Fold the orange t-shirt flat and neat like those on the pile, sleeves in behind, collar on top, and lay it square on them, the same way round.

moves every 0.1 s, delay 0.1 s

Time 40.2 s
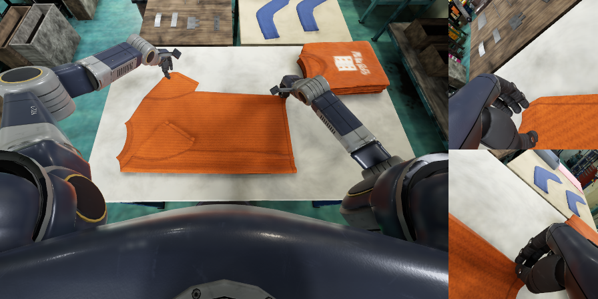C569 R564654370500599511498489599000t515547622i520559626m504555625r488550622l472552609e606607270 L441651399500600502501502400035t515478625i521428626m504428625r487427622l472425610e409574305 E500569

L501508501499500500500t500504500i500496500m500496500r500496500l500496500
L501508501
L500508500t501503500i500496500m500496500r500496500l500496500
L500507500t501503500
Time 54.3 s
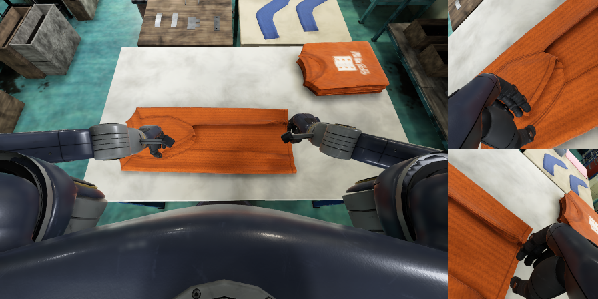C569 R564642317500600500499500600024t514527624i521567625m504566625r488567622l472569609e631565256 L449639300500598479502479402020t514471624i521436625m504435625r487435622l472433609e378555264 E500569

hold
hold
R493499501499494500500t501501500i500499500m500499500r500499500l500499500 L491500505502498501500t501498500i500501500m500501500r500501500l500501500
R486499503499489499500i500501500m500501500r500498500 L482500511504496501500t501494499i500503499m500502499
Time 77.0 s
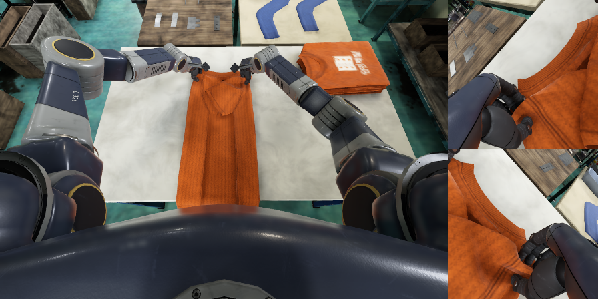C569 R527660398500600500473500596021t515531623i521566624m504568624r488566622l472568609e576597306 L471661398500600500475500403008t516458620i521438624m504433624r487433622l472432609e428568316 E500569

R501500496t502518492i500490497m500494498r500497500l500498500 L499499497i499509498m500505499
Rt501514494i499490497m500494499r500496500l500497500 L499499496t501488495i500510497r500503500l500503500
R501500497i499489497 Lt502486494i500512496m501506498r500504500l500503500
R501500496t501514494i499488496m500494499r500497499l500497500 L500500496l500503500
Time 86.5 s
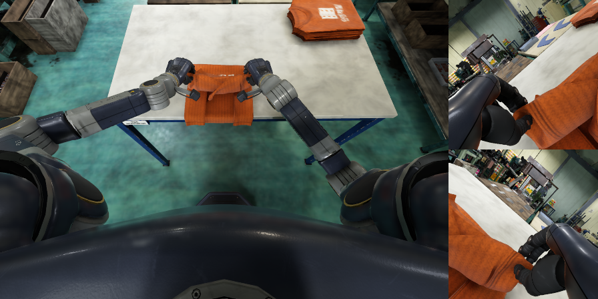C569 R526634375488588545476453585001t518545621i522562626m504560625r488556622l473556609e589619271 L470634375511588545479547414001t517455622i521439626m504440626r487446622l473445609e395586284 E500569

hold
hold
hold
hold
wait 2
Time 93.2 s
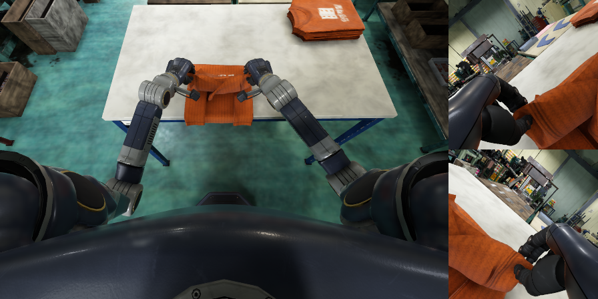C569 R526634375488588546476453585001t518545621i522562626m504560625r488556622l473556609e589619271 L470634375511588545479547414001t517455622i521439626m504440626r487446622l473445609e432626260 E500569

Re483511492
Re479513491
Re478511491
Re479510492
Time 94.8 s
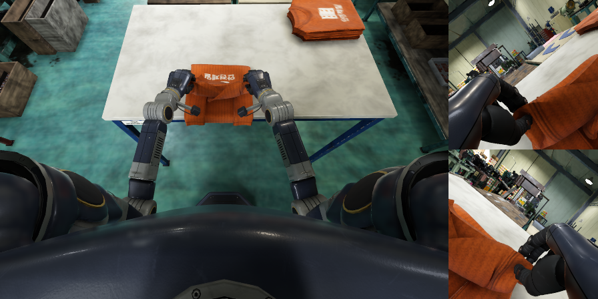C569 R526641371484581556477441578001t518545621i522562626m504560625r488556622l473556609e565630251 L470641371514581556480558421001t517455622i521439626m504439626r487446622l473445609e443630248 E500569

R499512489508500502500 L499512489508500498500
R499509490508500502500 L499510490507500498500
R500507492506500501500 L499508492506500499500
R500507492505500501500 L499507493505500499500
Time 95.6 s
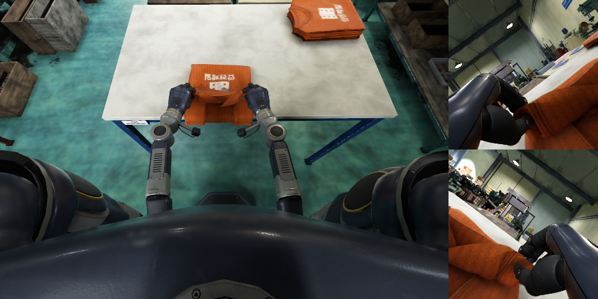C569 R526649365480569570481427566001t518545621i522562626m504560625r488556622l473556609e551629236 L469648365518568571484573433001t517455622i521439626m504439626r487446622l473445609e460629236 E500569

R499506490506500502500 L499507490506500498500
R499505490507500502500 L500507490507500498500
R500504490507500501500 L499505491506500499500
R500503491505500501500 L499503492505500499500
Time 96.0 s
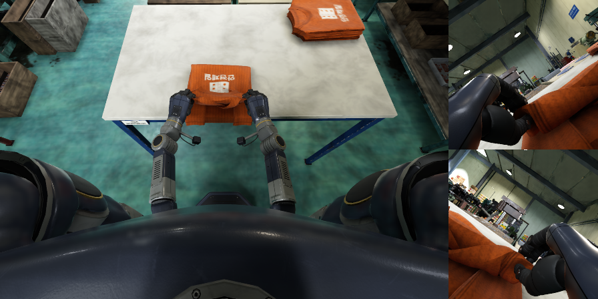C569 R526651361478562576483421559001t518545621i522563626m504560625r488556622l473556609e545628232 L469651361519561577486579440001t517455621i521439626m504439626r487446622l473445609e466628233 E500569

R500503493504500501500 L499503493504500499500
R500501495 L500502495503500500500
R500500497501500500500
hold
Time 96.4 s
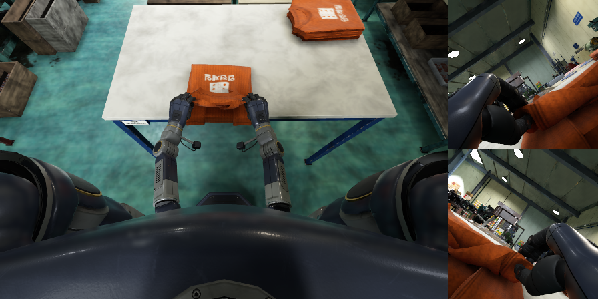C569 R526652359477558579484418555001t518545621i522563626m504560625r488556622l473556609e540627231 L469652359520557580486582445001t517455621i521439626m504439626r487446622l473445609e470627232 E500569

L499499499
hold
L500499499
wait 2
L500500499
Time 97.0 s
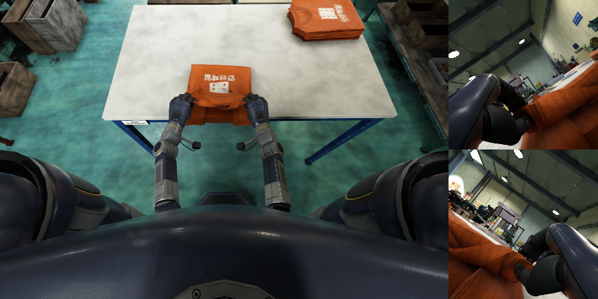C569 R526652359477558579484418555001t518545621i522563626m504560625r488556622l473556609e539626231 L469652359520557580486582444001t517455621i521439626m504439626r487446622l473445609e470627232 E500569

hold
L500500500
hold
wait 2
R500500499498499500500 L501499498497501500500
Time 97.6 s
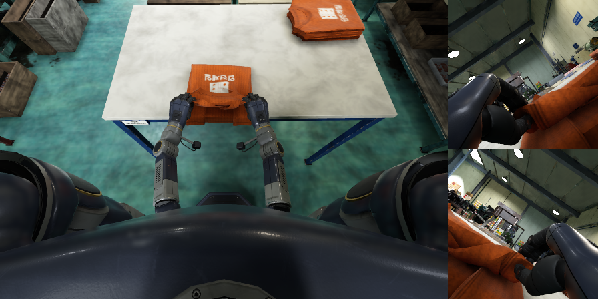C569 R526652359477558579484418555001t518545621i522563626m504560625r488556622l473556609e539626231 L469652359520557580486582444001t517455621i521439626m504439626r487446622l473445609e469627232 E500569

R500500500495499499500t500516493i498483494 L502499498495501501500t501485493i499516494m500508496r500499500l500499500
R499499500493499498500t500510496i498486495m500494497r500501500l500502500 L501499498494501502500t499498499i499508497m500504498r500497500l500495500
R500499500493499498500t498496501i498494498m500499499r500505500l500506500 L501499499494501502500t498511502i500501499m500500499r500493500l499492500
R500499500494499498500t498487503i499500499m500503500r500508500l499509500 L500499499493501502500t498515502i500498499m500497499r500492500l499491500
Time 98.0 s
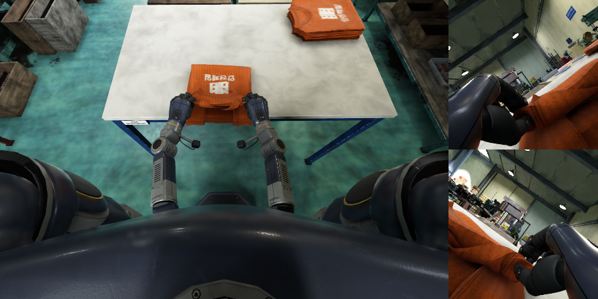C569 R525653359477564573481423561001t517545621i522563626m504560625r487556622l473557609e543627230 L469653359520564575484577438002t517457622i521440626m504440626r487444622l473442609e468627231 E500569

R500499501494499498500t498486503l500507500 L500499499493501502500t498513502m500497500l500494500
R499499501494499498500t498484502i500506500m500507500r500507500l500507500 L500499500494501502500t499512501i500494500m500494500r500494500l501494500
R500499501494499498500t499492501i500504500m500503500r500503500 L500499500494501502500t500505500l501495500
R499498501493499498500t500494500i500505500m500504500r500505500l500505500 L501499500493501502500t500503500i500495500m500496500r500495500l500495500
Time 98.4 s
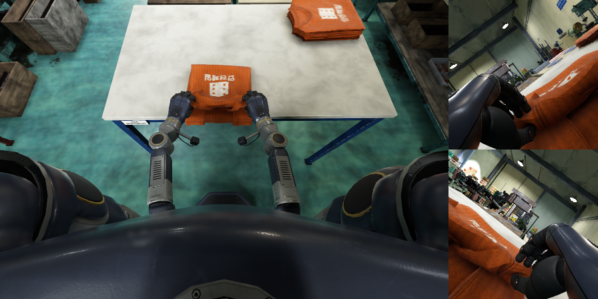C569 R525653359479570568478429567017t515531624i521563625m504564625r488564622l472565609e548628231 L469653358519571568481571432020t514471624i521437625m504436625r487436622l472434609e465628231 E500569

R500499501492499498500i500504500m500503500l500504500e507502507 L500499500492500502500t500502500i500496500m500497500r500496500l500496500
R501500501492500498500r500503500 L500499501492500502500
R500500502491500497500t500498500i500503500m500503500r500503500l500503500 L500500502491500502500t500502500i500498500m500497500r500498500l500498500
R501500503491500497500 L500500502491500503500m500498500
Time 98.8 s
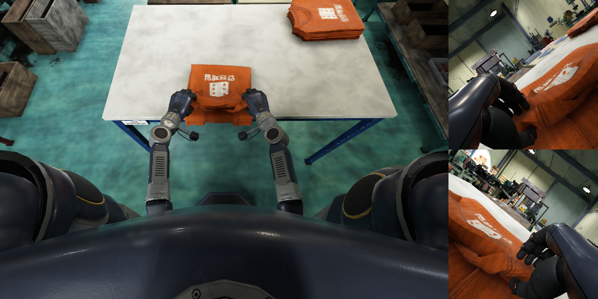C569 R525653360480578559475438574028t515525624i521568625m504568625r487569622l472571609e551629234 L469653359517579560478562425028t514475624i521432625m504432625r487431622l473429609e462628233 E500569

R501500502491501497500t500498500i500502500m500502500r500502500l500502500 L499500503491500503500t501502500i500498500m500498500r500498500l500498500
R501500502491501497500 L500500503491500503500
R501500502491500498500 L499499502492500502500
R501500501495500499500 L499499500495500501500
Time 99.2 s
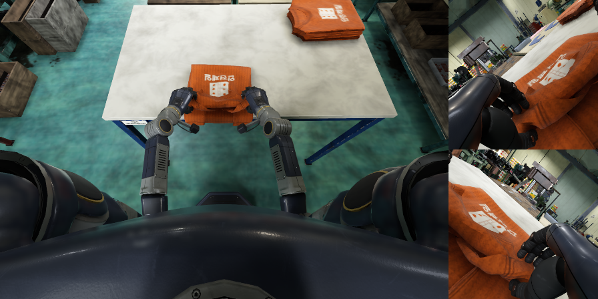C569 R526653361485587546473451583032t515523624i521571625m504571625r487571622l472573609e554630239 L469654360513588547475548416032t515477624i521429625m504429625r487429622l473427609e457630237 E500569

hold
hold
R500499499500500500500
R500499499t500499500i500501500m500501500r500501500l500501500 L500500500t500502500i500499500m500499500r500499500l500499500e494500501
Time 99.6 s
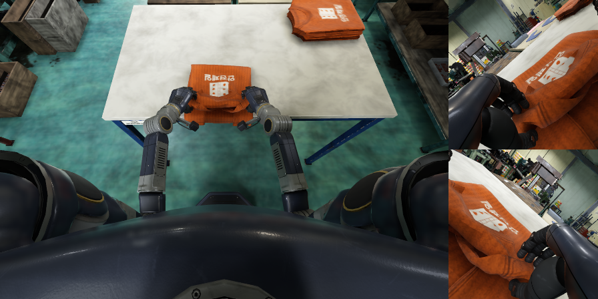C569 R526654361486589544473454584033t515523624i521571625m504571625r487571622l472573609e556630242 L469654360513589544475546415033t515477624i521429625m504429625r487429622l473427609e454630239 E500569

R500500500497500499500 L500500501497500501500
R500500501494500498500l500501500 L501500502494500502500t500501500m500499500l500499500
R500500500493500498500 L500500501493499502500
R499500498494500498500 L500500498494500502500
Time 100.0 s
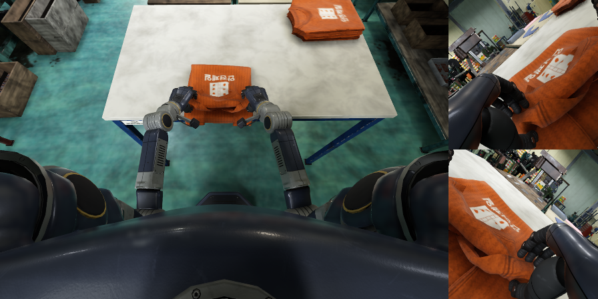C569 R526654361487591540472458586034t515522624i521572625m504572625r487572622l472574609e559630244 L469654360512591540475541413035t515478624i521428625m504428625r487428622l473426609e451630242 E500569

R499499496495500498500 L501499495495500502500
R499499493496500499500 L502499493496500501500
R499500490496500499500 L502499491496500501500
R499501489496500499500 L502500489496500501500
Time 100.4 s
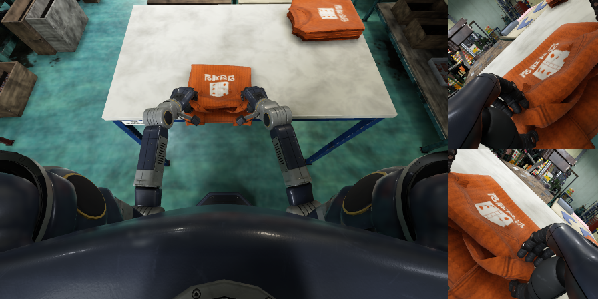C569 R526654359490594531471467590034t515522624i521572625m504572625r487572622l472574609e561630247 L469654358509594532474533409035t515478624i521428625m504428625r487428622l473426609e450630243 E500569

R498500488496500499500 L502501488496500501500
R498500487496500498500 L502500487496500501500
R498500487 L502500487497500501500
R499501488499500500500 L502501487
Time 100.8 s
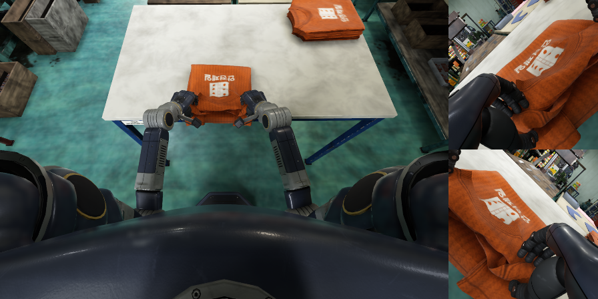C569 R525655354492596526470472591034t515522624i521572625m504572625r487572622l472574609e560630245 L470655354508596526474528408035t515478624i521428625m504428625r487428622l473426609e451630241 E500569

R499501487499500500500 L502501487
R499501486 L502501486
R499501485 L501501485
R499501484 L501501485
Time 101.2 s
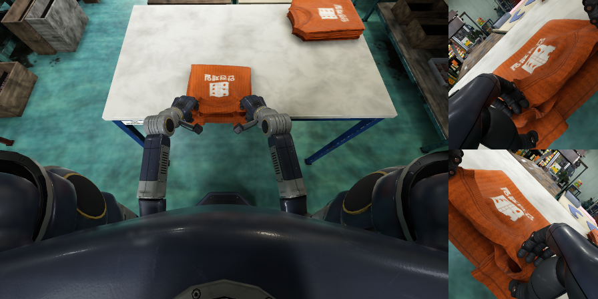C569 R525655348492597525470474592034t515522624i521572625m504572625r487572622l472574609e555630239 L471655347507596525474526407035t515478624i521428625m504428625r487428622l473426609e455630236 E500569

R499501484 L502501485
R499502485 L502501484
R499502485 L501502484
R500501485 L500501485
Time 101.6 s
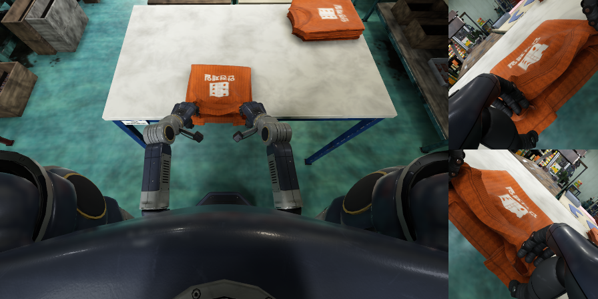C569 R524656342492596525470474592034t515522624i521572625m504572625r487572622l472574609e548628231 L472656341507596525474526407035t515478624i521428625m504428625r487428622l473426609e460628229 E500569

R500501485e485493485 L500501486
R500501486 L500501486
R500501487 L500501486
R500500487 L500501487
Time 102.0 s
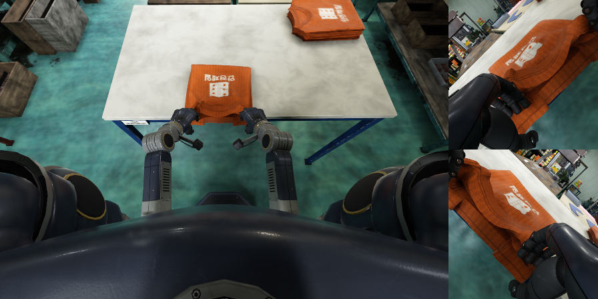C569 R524657336492597525470474592034t515522624i521572625m504572625r487572622l472574609e542625224 L472657335507596525474526407035t515478624i521428625m504428625r487428622l473426609e464626223 E500569

R500500486 L501501487
R500501486 L500501486
R500501486e500494487 L500500486
R500500487e503495488 L500500487
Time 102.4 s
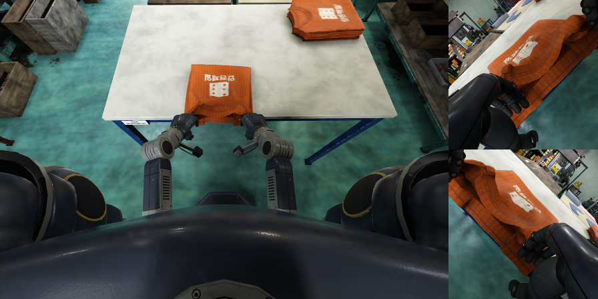C569 R524657330492597525470474592034t515522624i521572625m504572625r487572622l472574609e538622218 L472657329507596525474526407035t515478624i521428625m504428625r487428622l473426609e468623217 E500569

R500500491 L500500491
L500500496
hold
hold
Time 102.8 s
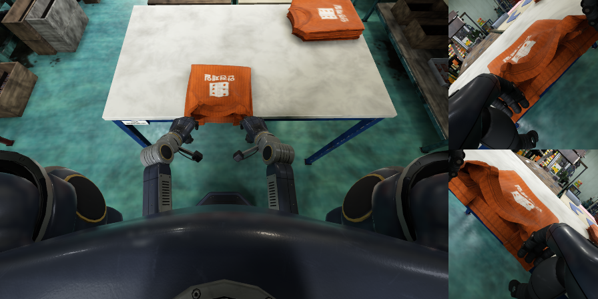C569 R524657327492596525470474592034t515522624i521572625m504572625r487572622l472574609e539620214 L472657326507596525474526407035t515478624i521428625m504428625r487428622l473426609e469621214 E500569

hold
hold
R499490500499496500500t500498500i500502500m500502500r500502499l500502500 L499499499t500501500i500499500m500499500r500499500l500499500
R497481502498493499500t500495500i500504500m500504500r500505499l500505500 L498499500r500498500l500498500
R496478504498492499500t500494500i500505500m500505500r500505500l500505500 L497499500
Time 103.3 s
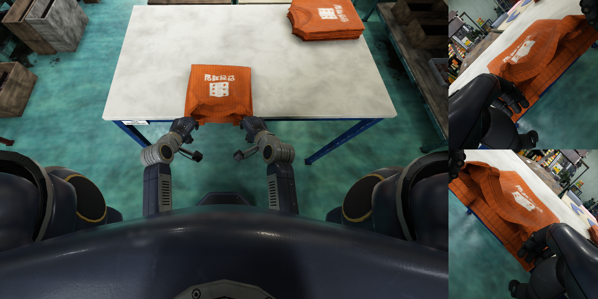C569 R524656327491597524468475591035t515522624i521572625m504572625r487572622l472574609e540621215 L472657326507596525474526407035t515478624i521428625m504428625r487428622l473426609e469621214 E500569

R496479505498492499500 L496499500500499500500t500502500i500498500m500498500r500498500l500498500
R495480506498491499500t500496500i500504500m500504500r500504500l500504500 L495499500
R494482507498491499500t500497500i500503500m500504500 L493499500500498500500t500503500i500497500m500497500r500498500l500498500
R493485508498492499500t500495500i500505500m500505500r500505500l500505500 L493498499
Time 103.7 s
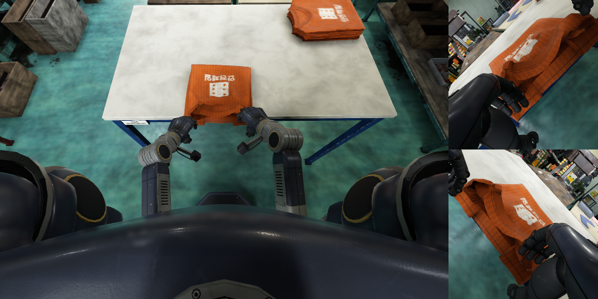C569 R522648329491597520458478588045t515517624i521577625m504577625r487577622l472579609e546626225 L470657326507596525474526407038t515480624i521426625m504426625r487425622l472424609e469621214 E500569

R493487508498492499500i500503500r500503500 L492498499500499500500t500503500i500498500m500498500r500498500l500498500
R493491509498491499500t501495500i500505500m500504500r500505500l501503500 L492498500500498500500l500498500
R492493510498491499500i500503500r500503500l501503500 L491498500t500503500i500498500m500498500r500497500l500497500
R491495512498490499500t500495500i500505500m500505500r500505500l501502500 L491498500500498500500m500498500
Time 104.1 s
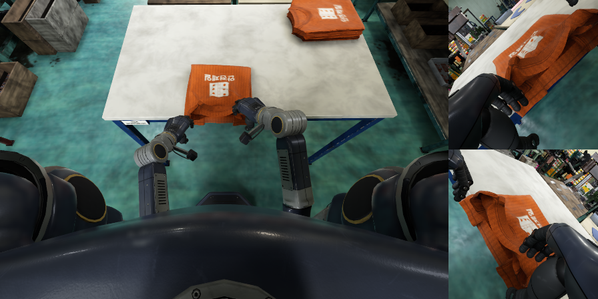C569 R519641333490598516445482581056t515511624i521582625m504582625r487583622l472585609e555630238 L467656327507596525477526406044t515483624i521424625m504424625r487423622l472421609e469621215 E500569

R490497514498490499500t500497500i500503500m500503500r500503500l500503500 L491498500500498500500t500503500i500497500m500497500r500497500l500497500
R488498517498489498500t500494500i500505500m500506500r500506500l500505499 L490498499500498500500
R486498519499489498500t500497500i500503500m500503500r500503500l500502500 L490497499500498500500t500503500i500497500m500497500r500498500l500498500
R485498522499489498500t500494500i500506500m500506500r500506500l500505498 L491497500
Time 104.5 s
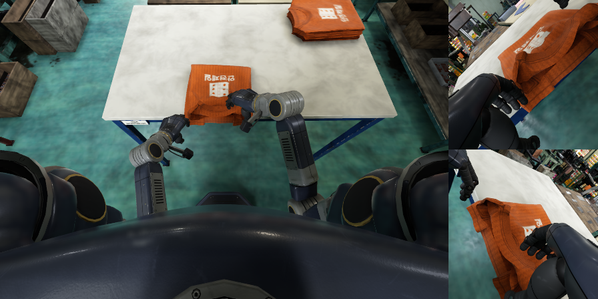C569 R514640340491599511432486572065t515507624i521587625m504587625r487588622l472590609e564630255 L462656327506597525480526406050t515486624i521421625m504421625r487420622l472418609e469621215 E500569

R484498524498489498500t500497500i500503500m500503500r500503500l500503499 L491498500500498500500t500502500i500497500m500498500r500497500l500498500
R485498524498489498500t500494500i500506500m500506500r500506500l500506498 L491499499
R485498524499489498500t500497500i500503500m500503500r500503500l500503499 L492498499500498500500t500502500i500498500m500498500l500498500
R486498523499489498500t500494500i500506500m500506500r500506500l500505498 L493498500
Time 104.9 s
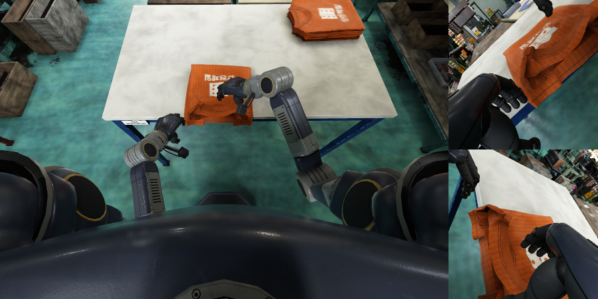C569 R508639349493600507422490561075t515502624i521592625m504592625r487593622l472594608e570624275 L459655327505597525482526405054t515488624i521418625m504419625r487418622l472416609e469622216 E500569

R487499522499489499500t500497500i500503500m500503500r500503500l500503498 L493498500500499501500t500502500i500498500m500498500r500498500l500498500
R488499520499489499500t500494500i500505500m500506500r500506500l500505498 L494499499500499501500e496501500
R490499517499490498500r500503500 L495499499500499500500m500499500
R492501514499492498500t500496500i500504500m500504500r500504500l499505497 L497499499
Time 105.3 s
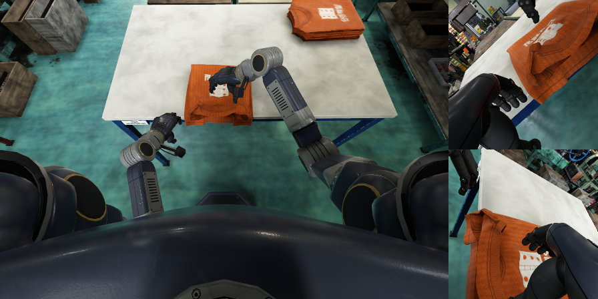C569 R502639360495600503411495545088t515495624i521598625m504598625r487599622l473597606e570616290 L455654327504597525484526405059t515490624i521416625m504416625r487416622l472414609e469622216 E500569

R494503511499493499500t500497500i500503500m500503500r500503500l499504498 L497499499500499500500
R495507510500494499500
R496512509500495499500t500498500i500501500m500502500r500502500l499504498
R496515507500496498500
